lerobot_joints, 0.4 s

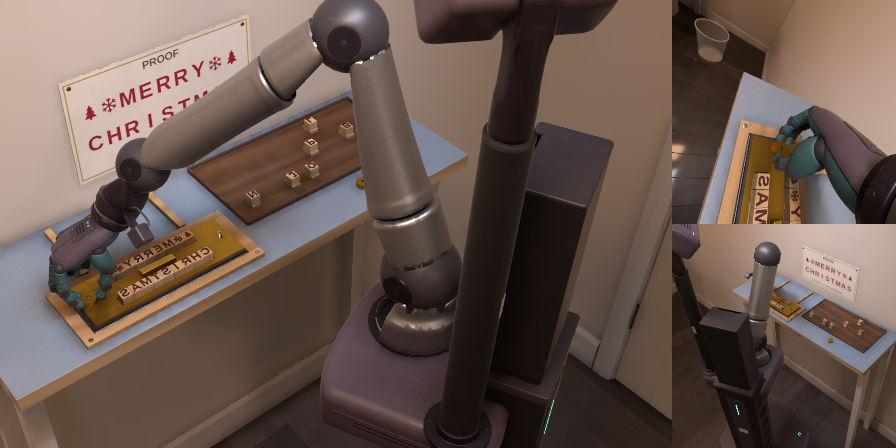R joints 16 24 34 108 16 21 -46, 518 176 33, -1 -1 -100, 70 71 -1, 18, tips 14 30 124, 24 62 125, 6 62 125, -9 41 57, -21 41 52. Torso joints 566. Base. Camera -205 874 1013, 31 -68 -66, -90 -43 2
{"j1.pos": 15.8, "j2.pos": 24.2, "j3.pos": 34.3, "j4.pos": 107.6, "j5.pos": 15.7, "j6.pos": 21.3, "j7.pos": -46.2, "grip.pos": 18, "thumb_x.pos": 14.3, "thumb_y.pos": 29.5, "thumb_z.pos": 123.7, "index_x.pos": 23.6, "index_y.pos": 62.4, "index_z.pos": 125.3, "middle_x.pos": 6.0, "middle_y.pos": 61.8, "middle_z.pos": 124.7, "ring_x.pos": -9.5, "ring_y.pos": 40.9, "ring_z.pos": 57.3, "little_x.pos": -21.4, "little_y.pos": 41.0, "little_z.pos": 51.8, "t1.pos": 566.4, "forward.pos": 0.0, "left.pos": 0.0, "turn_left.pos": 0.0}

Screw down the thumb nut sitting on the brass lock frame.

{"j1.pos": -24.7, "j2.pos": 17.7, "j3.pos": -4.9, "j4.pos": 112.1, "j5.pos": -5.6, "j6.pos": 13.4, "j7.pos": 9.0, "grip.pos": 3, "thumb_x.pos": 16.5, "thumb_y.pos": 45.4, "thumb_z.pos": 119.0, "index_x.pos": 22.4, "index_y.pos": 54.5, "index_z.pos": 123.0, "middle_x.pos": 5.8, "middle_y.pos": 54.9, "middle_z.pos": 121.9, "ring_x.pos": -10.0, "ring_y.pos": 41.4, "ring_z.pos": 56.9, "little_x.pos": -21.4, "little_y.pos": 41.8, "little_z.pos": 51.1, "t1.pos": 566.2, "forward.pos": 0.0, "left.pos": 0.1, "turn_left.pos": 0.0}
